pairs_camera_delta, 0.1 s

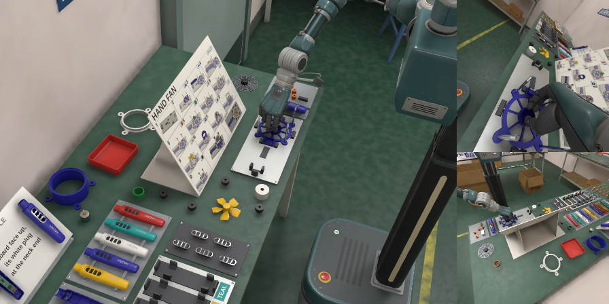R 153 -85 1733, -4 68 73, -51 61 -60, 13, tips 15 31 124, 23 58 123, 6 60 124, -10 40 66, -21 39 60. Base. Camera 1963, 5 -69 -72

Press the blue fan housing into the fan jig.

position x=+3 y=+6 z=+14 rotation rx=+1.1 ry=+0.8 rz=-0.6 grip=+9 thumb thumb_x=+0 thumb_y=+0 thumb_z=+0 index index_x=+2 index_y=+11 index_z=+4 middle middle_x=+0 middle_y=+7 middle_z=+4 ring ring_x=+0 ring_y=+0 ring_z=+0 little little_x=+0 little_y=+0 little_z=+0 | base forward=+0 left=+0 turn_left=+0.0
